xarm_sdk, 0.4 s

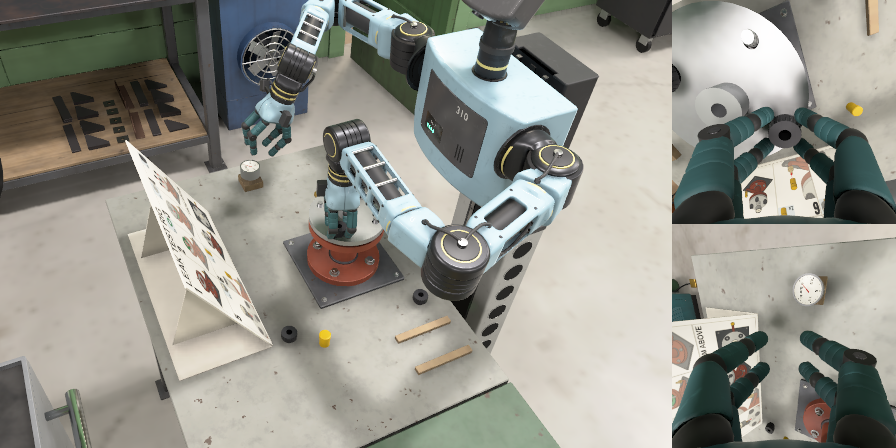R 419 -285 170, 37 -5 -93, -93 -5 -37, 31, tips 18 -23 131, 19 23 131, -19 24 131, -19 -24 131. L 370 24 173, 0 0 -100, 34 94 0, 19, tips 18 18 131, 19 -18 131, -19 -18 131, -19 18 131. Base. Camera 817 791 1073, -35 -61 -71, -90 44 6
right.set_servo_cartesian([419.1, -285.2, 170.3, -158.2, -3.7, -88.7])
right.set_gripper_position(233)
right.move_thumb(18.5, -23.3, 131.2)
right.move_index(18.6, 23.5, 131.4)
right.move_middle(-18.6, 23.7, 131.1)
right.move_ring(-18.6, -23.7, 131.2)
left.set_servo_cartesian([369.9, 24.4, 173.1, 179.9, -0.1, 160.2])
left.set_gripper_position(144)
left.move_thumb(18.2, 17.7, 131.1)
left.move_index(18.6, -17.5, 131.0)
left.move_middle(-18.6, -18.1, 130.9)
left.move_ring(-18.6, 17.8, 130.9)
base.move(0.0, 0.0, 0.0)

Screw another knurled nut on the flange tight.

right.set_servo_cartesian([419.0, -285.1, 170.4, -158.1, -3.7, -88.6])
right.move_thumb(18.5, -23.2, 131.2)
right.move_middle(-18.6, 24.0, 130.9)
right.move_ring(-18.6, -24.1, 131.0)
left.set_servo_cartesian([370.1, 24.4, 173.2, 179.9, -0.2, 169.8])
left.move_index(18.6, -17.4, 131.0)
left.move_middle(-18.6, -18.6, 130.5)
left.move_ring(-18.6, 18.2, 131.0)
base.move(-0.1, 0.1, 0.0)
